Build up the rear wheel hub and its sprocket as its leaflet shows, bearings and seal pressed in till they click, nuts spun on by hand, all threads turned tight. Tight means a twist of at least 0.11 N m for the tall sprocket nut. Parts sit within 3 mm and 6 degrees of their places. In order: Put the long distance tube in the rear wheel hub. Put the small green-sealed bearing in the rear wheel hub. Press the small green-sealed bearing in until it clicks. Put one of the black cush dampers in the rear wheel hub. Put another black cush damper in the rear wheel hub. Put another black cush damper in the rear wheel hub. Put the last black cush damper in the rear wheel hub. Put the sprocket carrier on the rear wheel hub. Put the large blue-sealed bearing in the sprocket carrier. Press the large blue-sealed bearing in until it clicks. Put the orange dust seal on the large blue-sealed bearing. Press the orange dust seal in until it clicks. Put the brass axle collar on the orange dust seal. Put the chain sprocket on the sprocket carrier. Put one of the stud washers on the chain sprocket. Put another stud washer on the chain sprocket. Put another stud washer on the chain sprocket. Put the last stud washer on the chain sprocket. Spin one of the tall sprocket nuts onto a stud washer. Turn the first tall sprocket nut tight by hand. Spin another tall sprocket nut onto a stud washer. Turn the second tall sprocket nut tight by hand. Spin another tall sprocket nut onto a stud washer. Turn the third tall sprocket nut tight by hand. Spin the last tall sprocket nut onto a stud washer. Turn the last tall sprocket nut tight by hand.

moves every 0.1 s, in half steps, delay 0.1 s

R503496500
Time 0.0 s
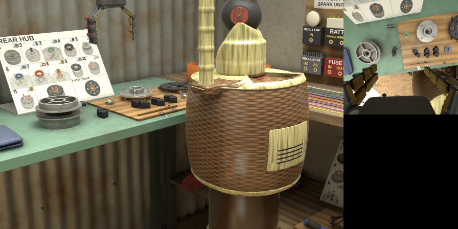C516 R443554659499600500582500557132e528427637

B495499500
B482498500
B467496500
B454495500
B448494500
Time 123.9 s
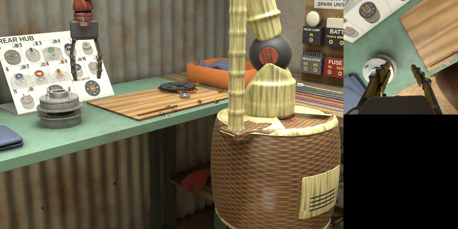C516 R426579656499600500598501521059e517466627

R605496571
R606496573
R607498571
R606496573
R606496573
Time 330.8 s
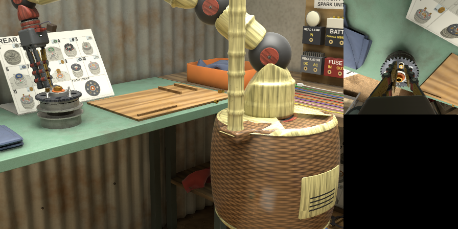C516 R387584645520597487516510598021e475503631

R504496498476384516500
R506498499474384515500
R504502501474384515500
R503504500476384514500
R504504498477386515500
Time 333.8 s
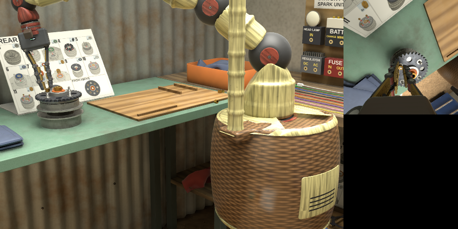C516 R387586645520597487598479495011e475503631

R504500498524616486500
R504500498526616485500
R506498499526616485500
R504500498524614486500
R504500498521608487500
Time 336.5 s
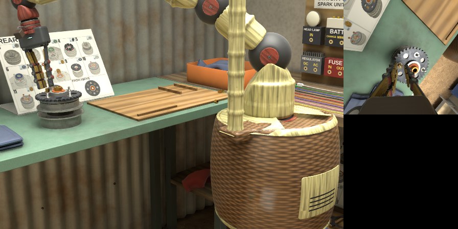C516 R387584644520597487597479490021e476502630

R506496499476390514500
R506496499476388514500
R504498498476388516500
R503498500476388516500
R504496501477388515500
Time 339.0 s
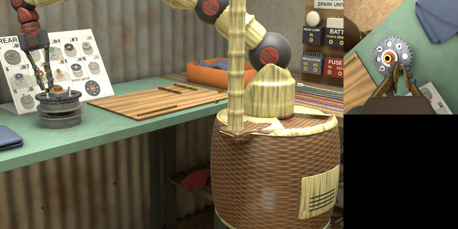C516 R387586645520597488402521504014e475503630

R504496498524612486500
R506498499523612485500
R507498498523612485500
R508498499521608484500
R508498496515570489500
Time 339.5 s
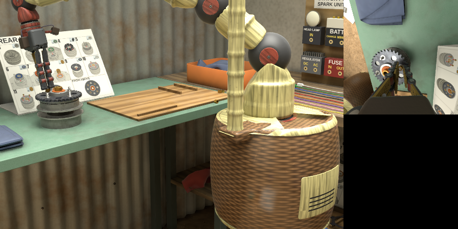C516 R387586645519597488455520587011e476503631

hold
hold
R504496498500500500500
hold
hold
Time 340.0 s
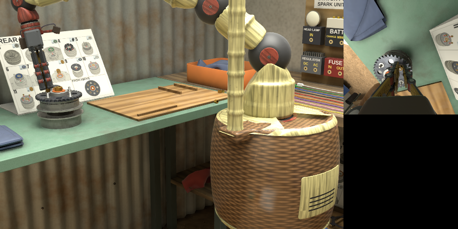C516 R387586645520597488476516596011e476503630

hold
hold
R504496498500500500510
hold
hold
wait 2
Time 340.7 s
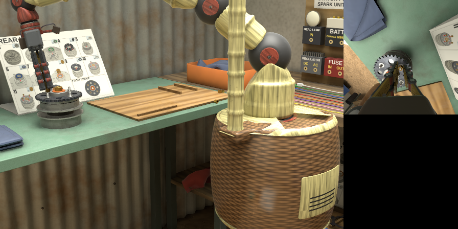C516 R387586645520597488476517596020e475503630

R504496501
hold
R506496499
R507496498498502499500
R507494498
hold
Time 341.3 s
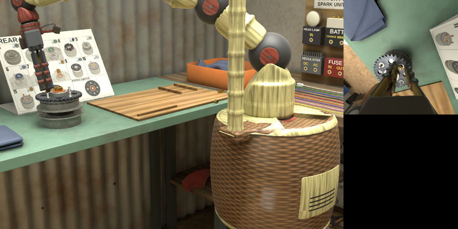C516 R387586645520597487477517596021e475503631

R506496499
hold
hold
R504496498493468505500
R504498498484422510500
R504496501477392515500
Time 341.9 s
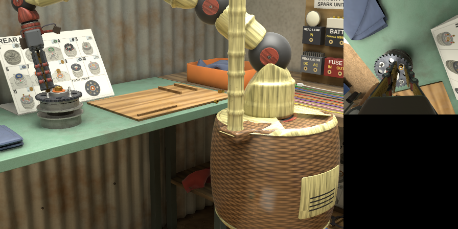C516 R387586645520597487462520590021e476503630

R504494501474384515500
R503494500474382515500
R504498498474382515500
R504502498474380515500
R504504498473380517500
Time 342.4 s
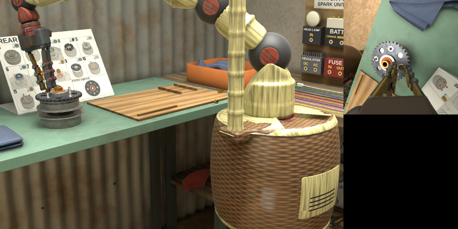C516 R387586645521597487403522507021e476503631

R504504498473382517500
R504500501474384515491
R504498501483416512500
R504498498492460506500
R504496498
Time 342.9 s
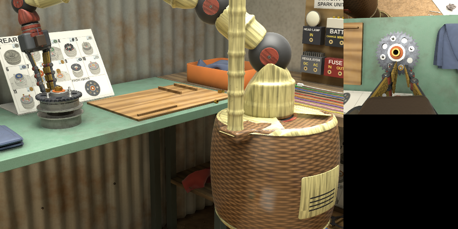C516 R387588645520597487434504425018e476503631

hold
R506496499500500500497
hold
hold
R506496499500502500500
R506496499507532495500
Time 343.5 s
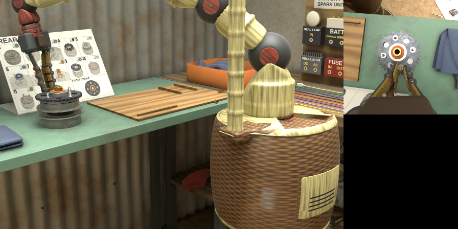C516 R387588645520597487435503424014e476503631

R506496499516576490500
R503496500523604485500
R503496500526612485500
R503496500526614485497
R503496500524614486500
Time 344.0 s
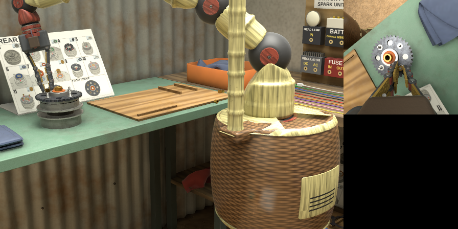C516 R387587645520597487402520500014e476503631

R503498500524612486500
R504498498523612485506
R504498498524612484500
R504498498524614484500
R504498498526614485500
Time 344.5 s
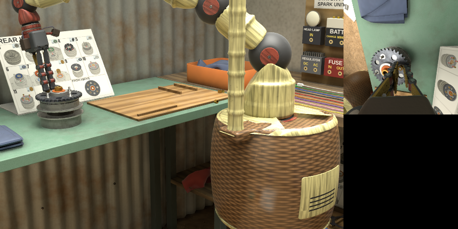C516 R388587645521597487453521586014e475504631

R504498498524612486500
R504498498524612486500
R503498500524614486500
R503498500524614486500
R503498500524612486500
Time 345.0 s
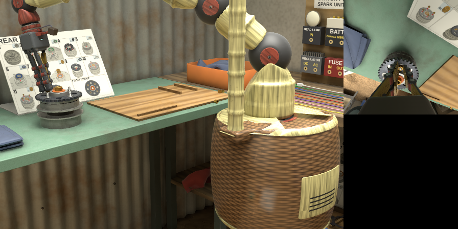C516 R388587645521597487551501586013e475504631

R503498500524612486500
R503498500524612486500
R503498500526614488500
R503496500526614485500
R503496500526612485500
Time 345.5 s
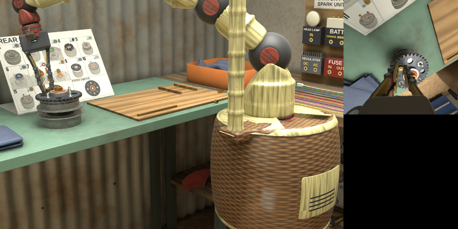C516 R388588645520597487598480501014e475503631

R503496500524612486500
R503496500526612488500
R503496500524614486500
R503496500526614485500
R502496501524612486500
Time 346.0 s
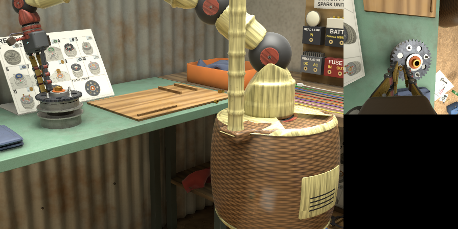C516 R388588645520597487548479415014e475503631

R504496501519580490500
R504494501508538496500
hold
hold
R504496501500498500510
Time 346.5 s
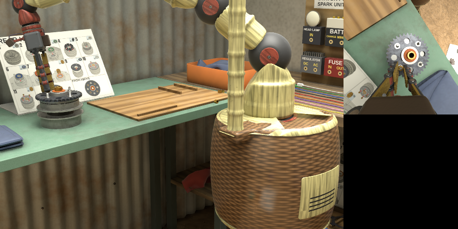C516 R388588645520597487513484402014e476503631

R504496501500498500507
hold
hold
hold
R503496500
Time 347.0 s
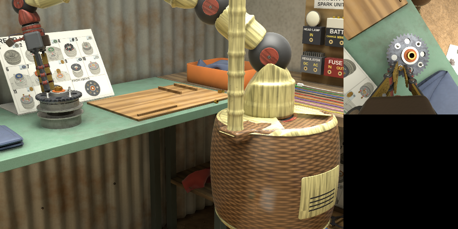C516 R388588645520597487514484402020e476503631

hold
R504492498493468505500
R504488498484424510500
R504486498476394514500
R504490498474384515500
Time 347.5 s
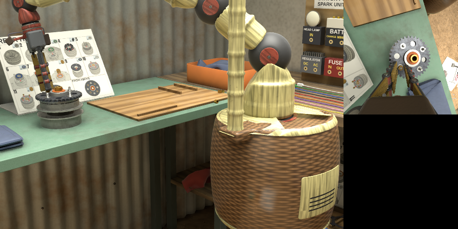C516 R388587645520597487547479414021e476502631

R503492500474382515500
R503494500474380515500
R503496500474382515500
R506496499474382515500
R506496499474382515500
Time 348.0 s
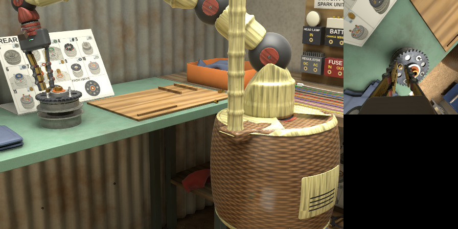C516 R388586645521597487597481515021e476503631

R504496498474382515500
R503496500474382515500
R503496500473382517500
R503496500473382517500
R506496499474382515500
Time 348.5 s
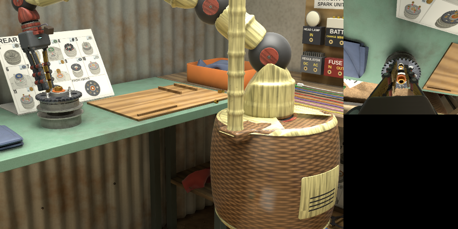C516 R387586645520597487534506594021e476503631

R504496498476382516500
R504496498474382515500
R503496500474382515500
R504498501474382515500
R504498501476382516500
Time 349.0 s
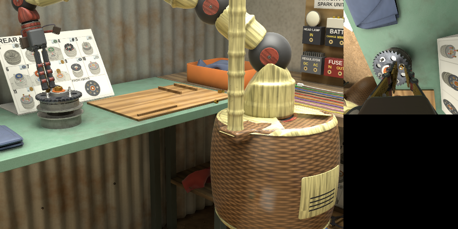C516 R387586645521597487434524571021e476503631

R504498498476380516500
R504502498474380515500
R504506498474382515500
R503504500474382515500
R503498500474384515491
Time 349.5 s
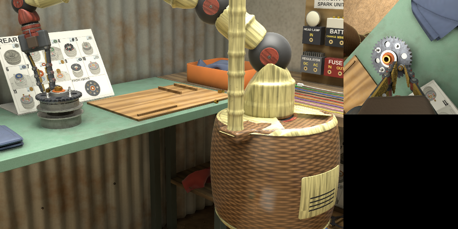C516 R387588645520597487406516471021e475504631

R504498498481416510500
R506498499492460506500
hold
hold
hold
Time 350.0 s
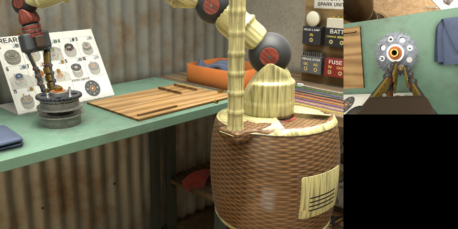C516 R388588645520597488423508437014e476503631

R503496500500502500497
R503496500507532495500
R503496500516576490500
R504496498523604488500
R504496498524612486500
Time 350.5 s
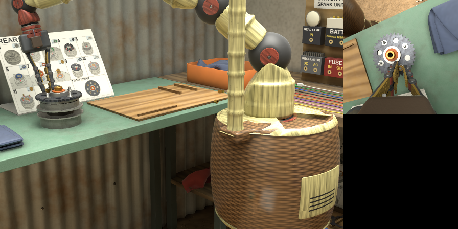C516 R388588645520597487404517477014e476503631

R504496498524612486500
R503496500523612485500
R504496498523612485500
R504498498523612485500
R504498498526612485500
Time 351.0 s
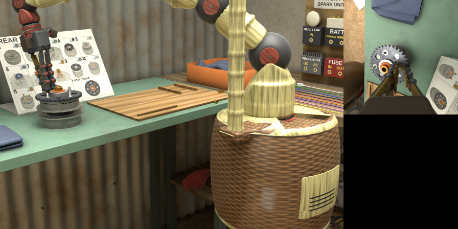C516 R388588645520597487434523571014e476503631

R504498498526612485500
R504498498524612486500
R504498498523612488500
R504498498524612486500
R503498500523612485500
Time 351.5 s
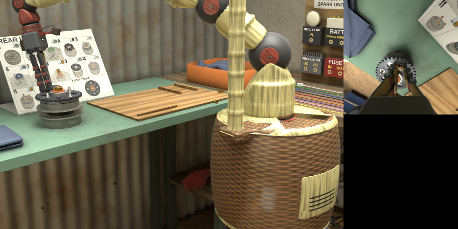C516 R388588645520597488529506596014e476503631

R503498500523612485500
R503496500524612486500
R503496500524612486500
R503496500526612488500
R503496500524612486500
